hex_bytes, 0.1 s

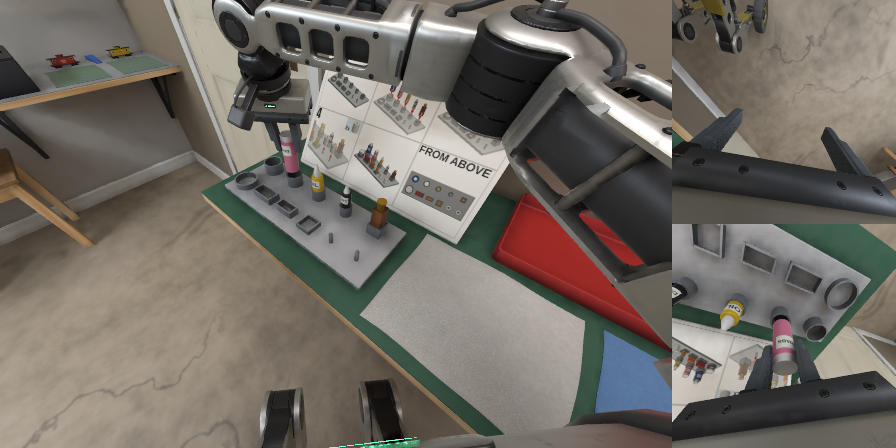R -95 234 426, 4 95 30, -99 0 12, 28. L -437 207 117, 0 100 0, -100 0 -9, 110. Base. Head -5 48. Camera 343, 0 74 67, 100 0 0

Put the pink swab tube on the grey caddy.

7FF7F9800800800800C6D800800800800800800000800800800800800
